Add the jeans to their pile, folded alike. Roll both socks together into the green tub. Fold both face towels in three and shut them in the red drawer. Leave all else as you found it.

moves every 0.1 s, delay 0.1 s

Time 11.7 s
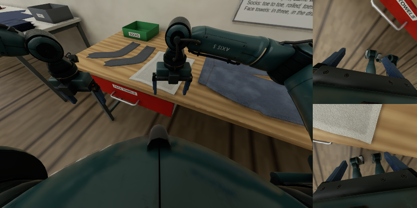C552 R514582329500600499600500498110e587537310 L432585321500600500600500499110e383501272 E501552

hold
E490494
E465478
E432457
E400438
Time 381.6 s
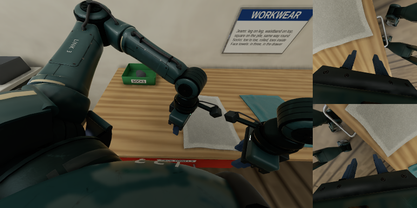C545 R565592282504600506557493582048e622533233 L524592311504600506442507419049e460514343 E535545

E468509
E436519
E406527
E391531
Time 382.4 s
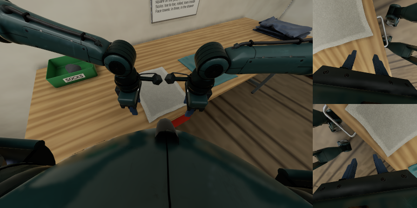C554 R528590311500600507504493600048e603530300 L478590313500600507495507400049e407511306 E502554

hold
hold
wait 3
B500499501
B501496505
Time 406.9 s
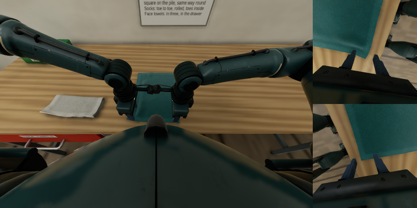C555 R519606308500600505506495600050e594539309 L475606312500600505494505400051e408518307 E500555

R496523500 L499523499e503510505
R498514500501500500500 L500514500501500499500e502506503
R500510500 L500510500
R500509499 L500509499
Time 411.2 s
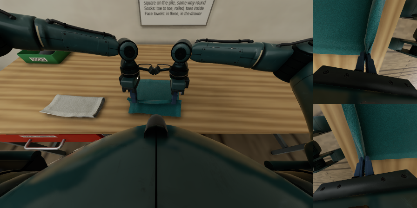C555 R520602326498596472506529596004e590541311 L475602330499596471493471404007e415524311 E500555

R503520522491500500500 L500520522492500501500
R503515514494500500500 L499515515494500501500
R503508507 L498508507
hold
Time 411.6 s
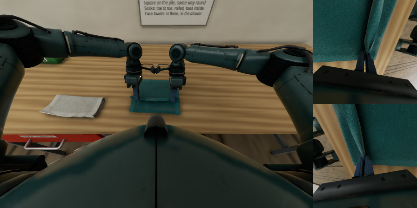C555 R521608332497593463506538593004e585545312 L476608336498593462494462408006e420530314 E500555

hold
hold
R501504502 L499505502
R501507503501500499510 L500507503501500501509
R501506505506500499500e501497500 L500506505506500501500
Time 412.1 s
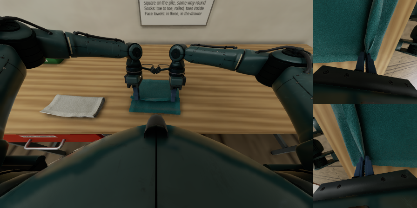C555 R520609333497593463506537593004e585546312 L476609336498593463494463408008e421531315 E500555

R501502508511500499522e505492499 L500503508511500500518
R501500510514500499500e507492498 L500501510514500499500
R501500511514500499516e507492498 L501500511514500499515
R500501513513500500500 L501501513514500499500
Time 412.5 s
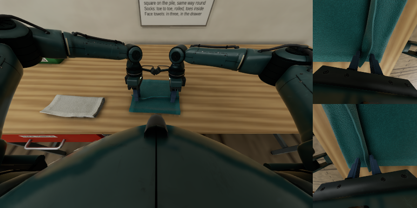C555 R521610336499598478506522597034e587543312 L476610340498597478494478403035e419528313 E500555

R501502516512500499510 L501502515513500499509e498491498
R501502517512500499500 L501502516512500499500
R501502517511500499500 L502502517511500499500
R502502519508500500500 L501503519507500500500
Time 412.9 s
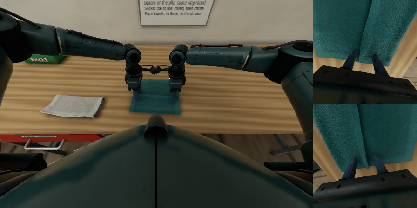C555 R521611342500600494506506600048e588542312 L476610345500600494493494400048e418525313 E500555

R502501522504500500500 L501502523504500500500
R501501524503500500500 L502501524503500500500
R501500523 L502500523502500500503
R501493520 L501493520
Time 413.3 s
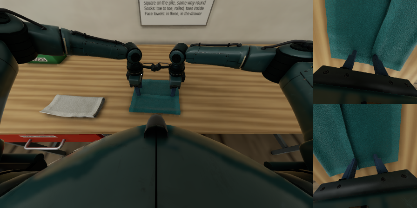C555 R522611351500600502506498600048e586542312 L477611354500600502493502400048e420527314 E500555

R502486517499500500500 L501486517499500500500
R501481516498500500500 L501481516498500500500
R501480516497500500500 L502481516497500500500e512495502
R501479518496500500500 L502480519496500500500e518496504
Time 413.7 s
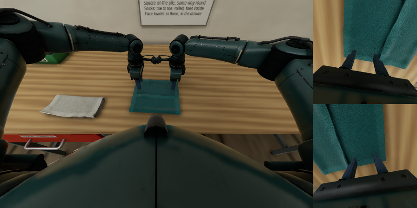C555 R522605360500600501506499600048e582540314 L477605363500600501493501400051e425527315 E500555

R501480519495500501500 L501479521495500500500
R501486514496500500500 L501486514496500500500
hold
R500500500500500500500
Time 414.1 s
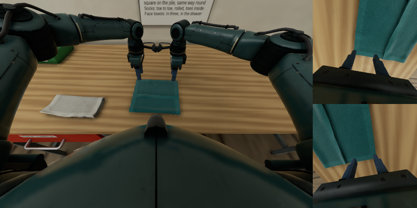C555 R523598366500600494506506600048e576538315 L478598370500600495493495400051e431527316 E500555

hold
R500502501 L500502501
R501511506 L500511506
R502522511 L500522510
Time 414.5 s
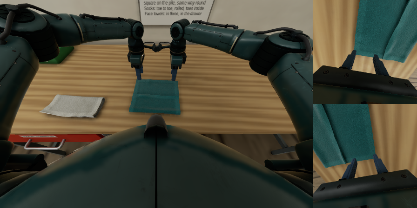C555 R523599366499600495506505600048e576538315 L478599370500600495493495400051e431527316 E500555

R503528514 L500528513
R502527513e487512502 L501527512
R502521508e490507502 L501520508
R501514503 L500514503
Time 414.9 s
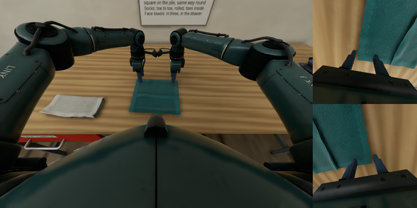C555 R524609371499600494506506600048e572543316 L478609374500600494493494400051e437535318 E500555

R500511501 L500511500
R500510500 L500510500
R500506500 L500506500
R500502500500500500489 L500503500500500500487
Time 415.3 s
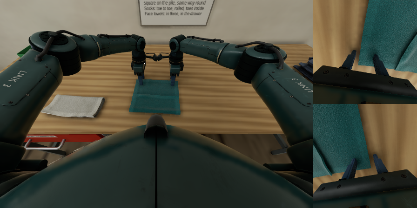C555 R524614372499600495506505600048e570546316 L478614375500600495493495400051e439539318 E500555

R500502498499500500500 L500503497499500500500
R500502495498500500477 L500503495497500500477
R500502494497500500500 L499503494497500500500
R500502494497500500490 L499503494497500500490
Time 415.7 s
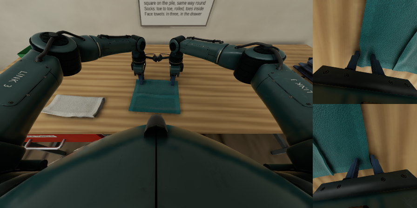C555 R524615371499600493506507600030e570546317 L478614374500600493493493400030e439539318 E500555

R500502494497500500490 L499503493497500500490
R500502493497500500490 L499503493497500500490
R500502493497500500493 L499503493497500501493
R500502494497500500495 L500503493497500501494
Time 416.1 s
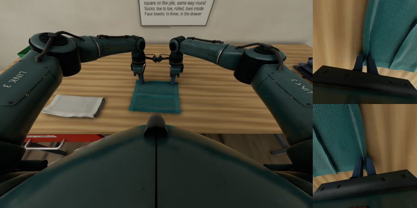C555 R524615368499599489506511599008e571546316 L478614372500599489493489401010e438539318 E500555

R500502496 L500504495498500500495
L500504497
hold
L500504498499500500500
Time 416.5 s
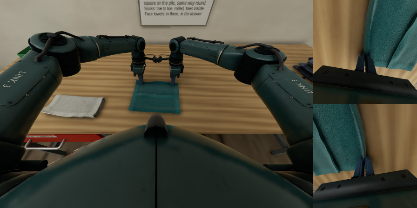C555 R524614367499599487506513599006e571546316 L478614370499599487494487401006e438539318 E500555

R500502499499500500490
hold
hold
R499492497503500500500 L500493496502500500500
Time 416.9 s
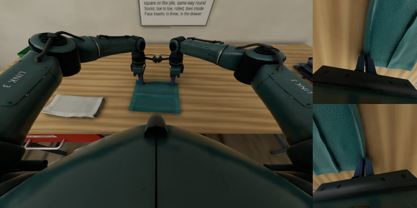C555 R524614367499599486506514599005e571546316 L478614370499599487494487401006e438539318 E500555

R498482493506500500500 L500484492505500500500e481477497
R498476488508501499500 L500478487508500499500e473470495
R498477484508501499500 L500477483508500499500e473471493
R498478482508500500500 L499477482508500499500
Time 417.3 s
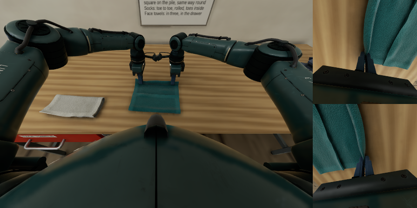C555 R523608364500600493506507600004e577542315 L478609367499600493493493400005e431532317 E500555

R498479482508500500500 L499479482508500500500
R498483479508500500500 L499483480508500500500
R498489476508500499500e517487493 L498489476508500499500
R499492475508500499500 L497492475508500499500
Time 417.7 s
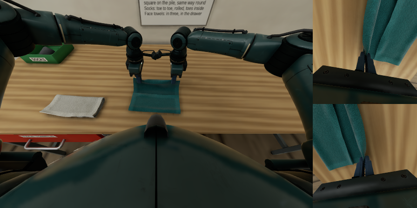C555 R522600356500600506507494600004e586537312 L478600359500600506493506400005e421521313 E500555

R498493476508500500500 L498493475508500500500e485483490
R498498475508500500500 L499498475508500500500e488485491
R499504475507500499500 L498504475507500499500e491491493
R498508476507500499500 L498508475507500499500
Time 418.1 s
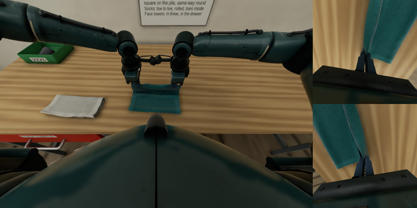C555 R522597345501598518507482598004e592533310 L477597348501598518494518402005e414515309 E500555

R498508476508500500500 L498508476508500500500
R498510478508500500500 L498510478508500500500
R499512481507500499500 L498512481507500500500
R499513483507500499500 L498513483506500499500
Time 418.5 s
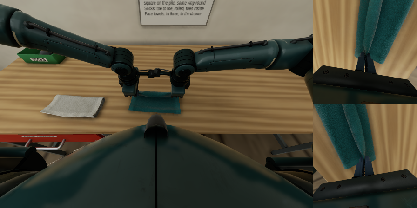C555 R521601335501596529507471595004e594534309 L476601338502596529494529405005e411513307 E500555

R500513483507499499500 L498513483506500499500
R500514486506500500500 L499513485506500499500
R500514489505500500500 L499513489505500500500
R500509494 L499509494503500500500e504504503
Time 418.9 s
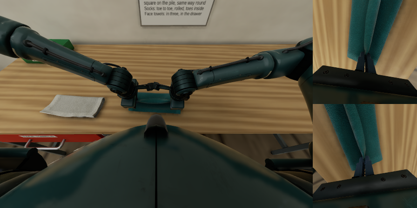C555 R521606328502592538506462592004e593538309 L475606331503592538494538408005e410516307 E500555

hold
L500500500
hold
hold
R499501495 L499501499
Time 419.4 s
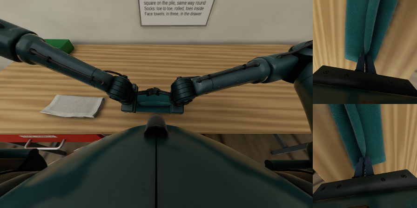C555 R521609326502591540506460591004e593539309 L475609329503591540494540409005e411517308 E500555

R498502489499500500511 L498502498499500500510
R499502488494500500500 L497502495494500501500
R499500490488500500520 L498501492488500501519
R500500491484500501500 L500499491484500501500
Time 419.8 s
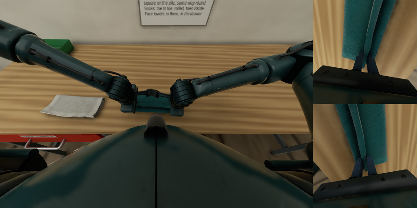C555 R521609322502593537506463593015e592540310 L474609328502593537494537407015e410517308 E500555

R500500490483500501515 L500499491483500501516
R499501487485500501500 L500500488485500501500
R498502485487500501510 L499502485488500501510
R499502484488500501500 L498502483488500501500
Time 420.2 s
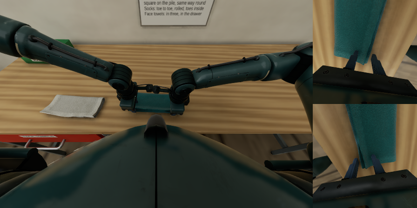C555 R520609318501599515506485599039e594540309 L474609324501599515493515401040e410516307 E500555

R499502483489500501500 L499502483489500501500
R499502483492500501500e499500500 L499502483492500500500
R499502482496500500500 L499501482496500500500e500498499
R499501481498500500500 L498500481497500501500
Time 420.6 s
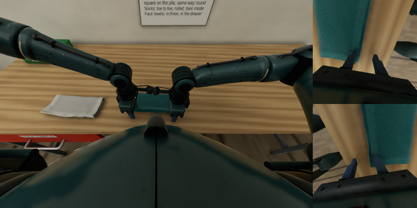C555 R520610311500600499506501600048e594541309 L474610317500600500493500400049e409518307 E500555

R499497482498500500500 L499497483
R499483488500500500500 L499483488501500500500
R499467495503500500500 L499468495503500499500
R500464501504500500500 L500465502504500500500
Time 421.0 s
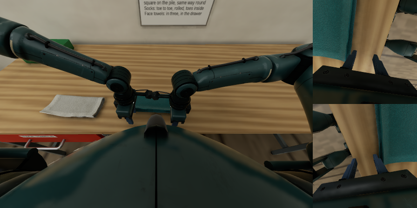C555 R519607304500600497506503600048e594540309 L473607310500600498493498400049e408515306 E500555

R501470507504500500500 L501470507504500500500
R501474510503500500500 L501474509503500500500e496484491
R500476508503500499500 L500476508503500500500e497485491
R500484505 L500485505
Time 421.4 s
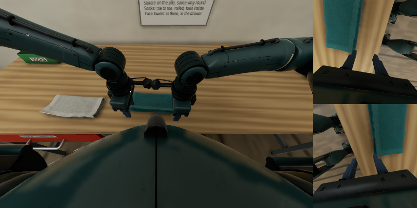C555 R520594306500600503506497600048e595532308 L473594312500600504493504400049e405508301 E500555

R500494502501500500500 L500495502
hold
hold
E502500
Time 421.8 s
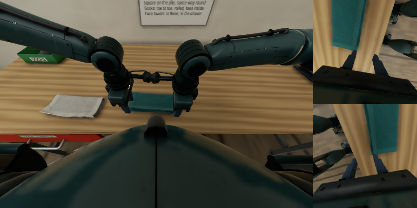C555 R520589307500600505506495600048e595529308 L474590313500600505493505400049e405506300 E500555

E519500
E545500
E570500
E576500
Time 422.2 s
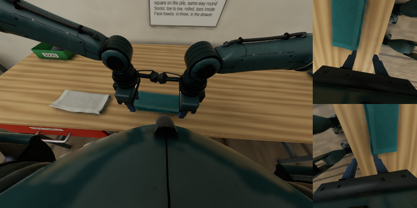C555 R527590305501600505516495598048e602530298 L482590315501600505483505402049e412506310 E506555

E558500
hold
hold
hold
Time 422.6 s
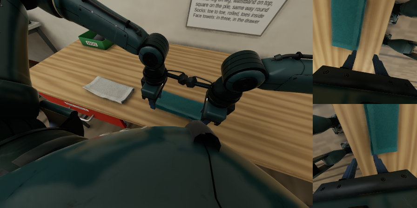C555 R543590297502600505539495592048e614530272 L501590318502600505461505408049e432506328 E519555

hold
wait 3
B496503500
B486509500
B474516500
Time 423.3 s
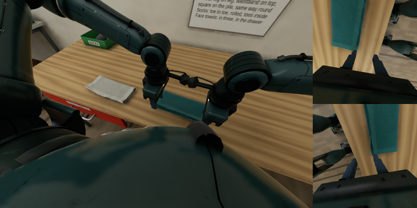C555 R543590296502600505540495592048e614530271 L502590317502600505460505409049e433506328 E520555

B462523501
B454528501
B449532501
B449532500
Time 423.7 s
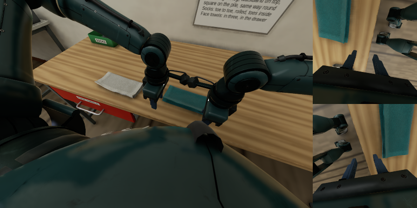C555 R543590296502600505540495592048e611530269 L502590318502600505460505409049e430506327 E520555

B451531500
B457527501
B465522501
B475515500
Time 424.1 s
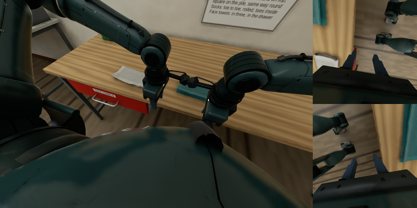C555 R543590296502600505540495592048e613530270 L502590318502600505460505409049e432506328 E520555

B488507500
hold
R501501501
hold
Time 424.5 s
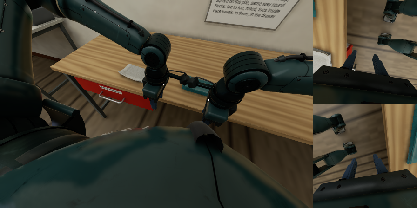C555 R543590296502600505540494592048e614530271 L502590318502600505460505409049e433506329 E520555

hold
hold
hold
L484505508503500499500
